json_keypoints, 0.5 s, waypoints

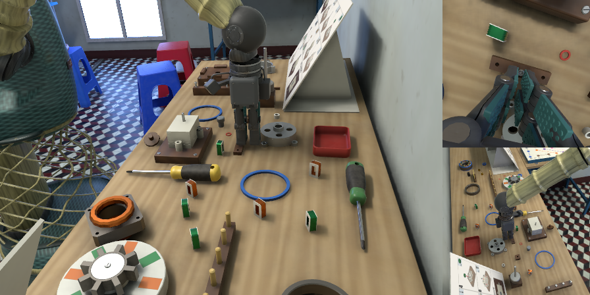R 704 -640 27, 0 0 -100, 35 94 0, 8. Camera 562 -1341 423, 10 86 -51, 98 -16 -8
{"arm": {"points": [704.8, -640.5, 147.3, 699.5, -653.3, 27.3, 709.2, -627.1, 27.3]}}

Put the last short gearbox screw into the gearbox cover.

{"arm": {"points": [696.7, -641.8, 209.2, 690.9, -653.3, 89.1, 702.0, -629.6, 89.2]}}
